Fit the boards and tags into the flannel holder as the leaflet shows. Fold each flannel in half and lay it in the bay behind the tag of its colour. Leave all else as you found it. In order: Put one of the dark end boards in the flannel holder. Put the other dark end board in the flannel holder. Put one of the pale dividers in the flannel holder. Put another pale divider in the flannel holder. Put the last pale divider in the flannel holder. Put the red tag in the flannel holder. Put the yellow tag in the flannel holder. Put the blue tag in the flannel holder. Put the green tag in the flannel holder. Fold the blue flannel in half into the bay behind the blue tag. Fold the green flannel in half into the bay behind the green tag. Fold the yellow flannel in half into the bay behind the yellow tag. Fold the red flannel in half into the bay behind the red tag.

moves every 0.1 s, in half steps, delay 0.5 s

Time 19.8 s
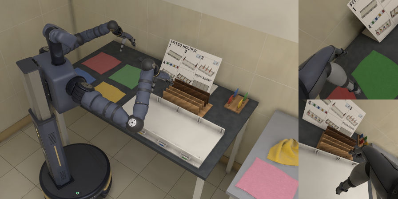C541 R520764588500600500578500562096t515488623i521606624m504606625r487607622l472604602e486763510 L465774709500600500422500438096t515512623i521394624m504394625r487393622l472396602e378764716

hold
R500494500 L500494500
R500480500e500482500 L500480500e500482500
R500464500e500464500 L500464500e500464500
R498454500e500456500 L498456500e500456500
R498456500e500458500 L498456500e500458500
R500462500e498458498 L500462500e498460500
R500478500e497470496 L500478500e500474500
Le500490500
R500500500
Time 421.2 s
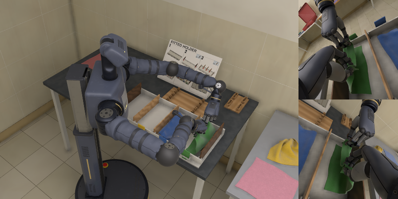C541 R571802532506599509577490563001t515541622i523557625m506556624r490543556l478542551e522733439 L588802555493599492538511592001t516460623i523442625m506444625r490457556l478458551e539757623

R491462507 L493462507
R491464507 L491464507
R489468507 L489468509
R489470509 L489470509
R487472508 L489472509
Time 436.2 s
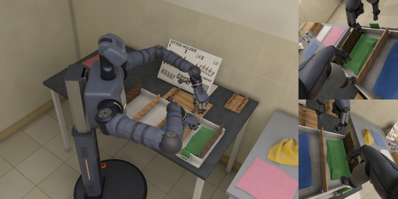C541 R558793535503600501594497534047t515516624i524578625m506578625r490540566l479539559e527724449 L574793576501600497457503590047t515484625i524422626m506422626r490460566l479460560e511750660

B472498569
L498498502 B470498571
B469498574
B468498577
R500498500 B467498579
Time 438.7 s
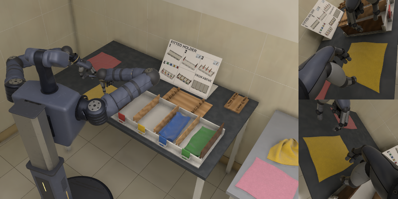C541 R433793615500600503500497600047t515516624i524578625m506578625r490540566l479539559e505724556 L400793644503600500401503490047t515484625i524422626m506422626r490460566l479460560e302750614

hold
hold
hold
hold
hold
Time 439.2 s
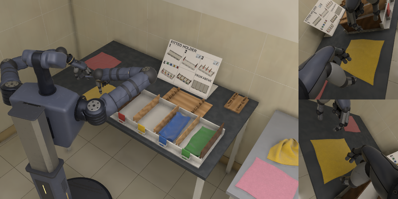C541 R428793614500600503496497600047t515516624i524578625m506578625r490540566l479539559e502724558 L395793642503600500401503486047t515484625i524422626m506422626r490460566l479460560e297750609

R500510500 L500510500 B500500500
R498524498 L498524498
R498538498500498500500 L498538498
R500548500 L498548498500498500500
R500560500 L496560498
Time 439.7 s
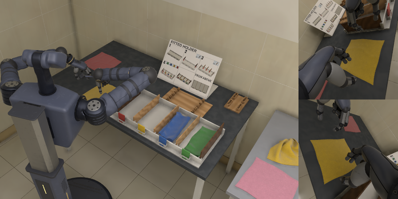C541 R428793615500600503496497600047t515516624i524578625m506578625r490540566l479539559e502724559 L394793642503600500401503485047t515484625i524422626m506422626r490460566l479460560e297750609

R498568498500498500500 L497568496500498500500
R498566498 L497568496
R498560498 L499560496500498500500
R500550500 L498550498e500514496
R500542500 L498540498
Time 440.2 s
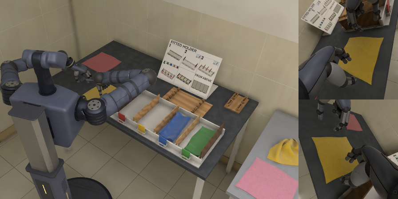C541 R428803615500600503495497600047t515516624i524578625m506578625r490540566l479539559e502731561 L394803642503600500401503485047t515484625i524422626m506422626r490460566l479460560e296755608

R500536498500498500500 L498534500
R500532498 L498534500
R500526500 L500528500
R500522500 L500522498
R500518500 L500516500
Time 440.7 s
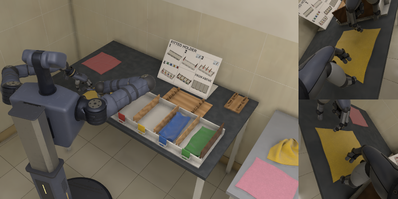C541 R428819614500600503494497600047t515516624i524578625m506578625r490540566l479539559e500742563 L393819641503600500401503483047t515484625i524422626m506422626r490460566l479460560e297761606

R500514500 L500514500
R500512500 L500514500
R500514500e496504503 L500512500
R500514500e496504503 L500512500
R500512500e498506502 L500512500
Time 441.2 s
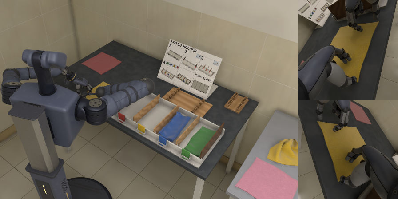C541 R428827614500600503493497600047t515516624i524578625m506578625r490540566l479539559e500746563 L393827641503600500401503483047t515484625i524422626m506422626r490460566l479460560e297764606

Lm500499500
L500512500500500500500
Rt501499500 Lt501500500
hold
Rt501501500 Li500501500m501500500
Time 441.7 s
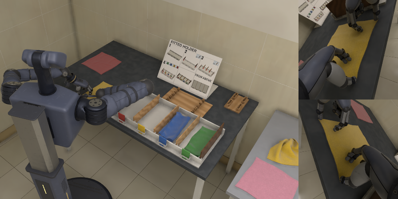C541 R428830614500600503493497600048t514516624i524578625m506578625r490540566l479539559e499748563 L393830641503600500401503483047t515485625i524422626m506422626r490460566l479460560e298766605

Rt501508500i500496500m500497500r500501499 L500510500t501492499i500504499m500504499r500500499l500500499
R500510502502500500500t502515498i499493499m500494499r500500497l500500497 L502510500t502485498i499508499m500507498r500500497l500500497
R501510504t502520497i499491499m500491498 L504510500500500498500t502479497i499510499m500509498
R501510508t503521496i499492498m500492498r500500497 L506510501i499508499m500507499r500500497l501500497
Rt503521496i500494499m500494499r500500497l501501498 L508510503t502481496i500507499m500506499r500500497
R502508512t503518496i500495499m500496499r500500497l501501498 L508510503498500498500t502486497i500506499m500506499r500500497l500500498
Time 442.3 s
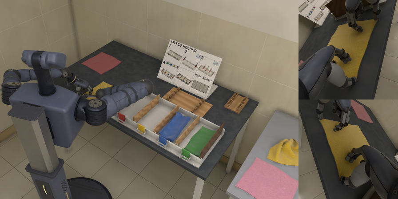C541 R427830614500600503493497600047t514516624i524578625m506578625r490540566l479539559e499748564 L393830641502600501401503483047t514485624i524424625m506423625r490460566l479460559e298766605

Rt502513498i500495500m500496500r500500497l500501498 L506508503t501490498r500500497l500500498
R501506506t501509498i500496500m500496500r500500497l500500498 L504506502i500503500r500500497l500500498
R501506504502502500500i500496500m500496500l500500498 L502506502t500501501m500501501l500499498
R503506504t500501500r500501498l500501498 L502506502500500500500t500503502r500499498l500499498
R503504504t500497502i500500501m500499501r500501498l500501498 L504506502t499504502i500500501m500499502
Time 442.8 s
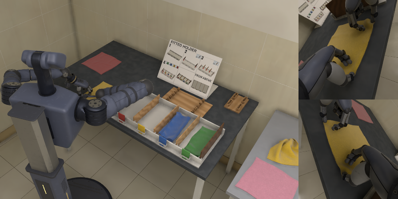C541 R427831615500600503493497600019t515533621i523566624m506567623r490540561l479540555e498748564 L394831641503600501402504483016t516466621i523435624m506435623r490460561l479460555e299767605

R501504504t500499502i500499501 L504506502500500500500t499501501i500500501m500500501r499498500l500499499
R501506506500500498500t500500501m500499501r499501499 L504508502i500500501m500501501r499498500
Rt500502500i500499500m500498500 L504508502500500498500t500499500i500501500m500502500l500500501
R503506506502500500500t500503499i500499500m500498500r500502499 L504508502t500493498i500502499m500503499l500500501
Rt500504499m500498500 L506508503t500491498i500503500m500504499l501500500
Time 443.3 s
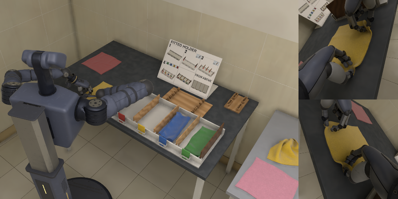C541 R427831616499600505493495600006t516540620i523561623m506562623r490541558l479541552e498749564 L396830641504600501402504483011t516464622i523439624m506438623r491459557l479459552e300767606

R503506508t500510497i500497499m500496499 L508508503500500498500t501487496i500505499m500505498r500499499l500500499
Ri500496500 Lt501487496m500504499
R503506508502500500500t501511497i499496500m500496499r499501500 L504506502500500498500t501491497i499504499m500504499
R501506508t501511496i499496499 L504506502500500498500r500500499l500499499
R503506508502502498500t501512496i499496499m499496499 L504506502t501494498i499503499m500503499
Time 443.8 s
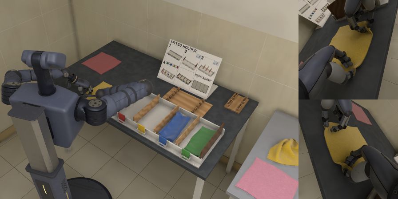C541 R427831617500600506493494600005t516539622i523558623m506560623r490542556l478541551e498749564 L396830641505600501402505483009t516465623i523442624m506440623r490458558l478459552e300767606

R503508510m499496499 L504506502t501494498i500503500
L506506503m499503500
R503506508500500500500t501513495i500495498m500496498 Lt501493498i500503500
R503508508m500496498 L504506502t501491497i500503499m500503500
Li499503499
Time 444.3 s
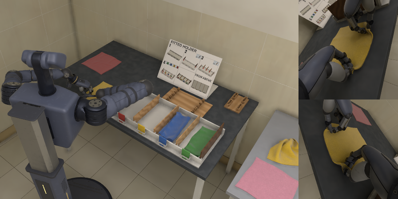C541 R427830618499600507493493600002t516540622i523556624m506557623r490543556l478541551e498749564 L398831642507600502402507483000t516455620i522447623m506446622r490457556l478458551e301768606

Li499504499m500503499
Lt501490497
hold
Lt502489496i499505498m500503499
hold
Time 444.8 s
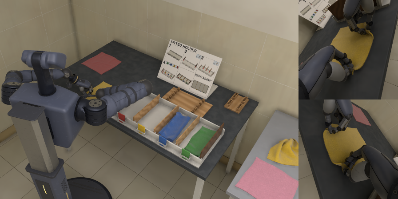C541 R427830619500600507493493600001t516540622i523556624m506556623r490543556l478541551e497749564 L398831642507600502402507483000t515456621i522448623m506449622r490457556l478458551e301768606

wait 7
L502498502
L502490502t501500499i500497500m500494501r500501502l500501501
L498486502t500518502i501485501m501480503r500501504l501502505
L490484501500500502500t499529503i501482501m500476503r500502508l501502506
L484484500500500504500t499526502i501479501m500479501r500501505l501501504
L482486500498500504500m500489500
L482490500498500504500t500505500r500500502l500500502
L486494500500500504500
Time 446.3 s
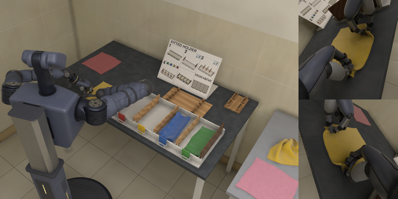C541 R427831619499600507493493600001t516540622i523555624m506556623r490543556l478541551e497749564 L398829642507600502402507483000t516456621i523445624m506447623r490458557l478459551e300767606

L492496501r500500502e496488501
L498500502l500500501
Lr500501501
hold
hold
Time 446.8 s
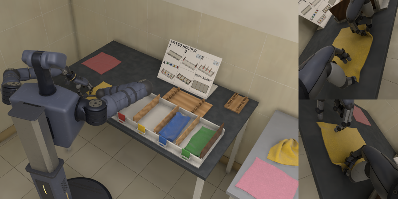C541 R427831619499600507493493600001t516540622i523555624m506556623r490543556l478541551e497749564 L394825641504600501402504483047t515484624i524422625m506422625r490459563l478460557e297765605

Ll501501501
hold
L501504504
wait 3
L500502502500504500500
L502504500500508500500
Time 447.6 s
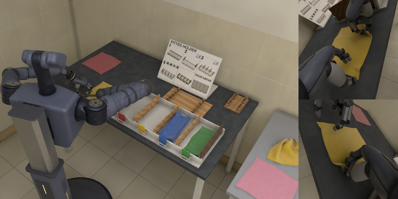C541 R427831619499600507493493600001t516540622i523555624m506556623r490543556l478541551e497749564 L393824641503600501402503483048t515485624i524422625m507422625r490460566l479461560e297764606

L502506498498510500500
L502506498498510500500
L502506500500510500500
L502506498500512500500
L502506498500512500500
